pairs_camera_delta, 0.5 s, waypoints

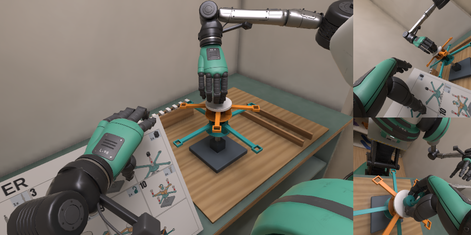R 120 -62 650, 10 81 58, -1 58 -81, 25, tips 14 26 124, 21 66 125, 4 65 125, -12 61 122, -28 63 109. L -73 59 450, 8 22 97, -32 93 -18, 96, tips 15 12 123, 21 -106 124, 4 -106 125, -13 -107 122, -28 -104 102. Base. Camera 565, -9 -81 -57

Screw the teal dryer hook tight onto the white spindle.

R: position x=-1 y=+0 z=+0 rotation rx=+6.1 ry=+54.6 rz=+38.7 grip=-17 thumb thumb_x=+3 thumb_y=+18 thumb_z=-5 index index_x=+0 index_y=-10 index_z=-3 middle middle_x=+0 middle_y=-5 middle_z=-1 ring ring_x=+0 ring_y=-1 ring_z=+0 little little_x=+0 little_y=-1 little_z=+0 | L: position x=+1 y=-1 z=+0 rotation rx=+0.0 ry=-0.1 rz=+0.1 | base forward=+0 left=+0 turn_left=+0.0
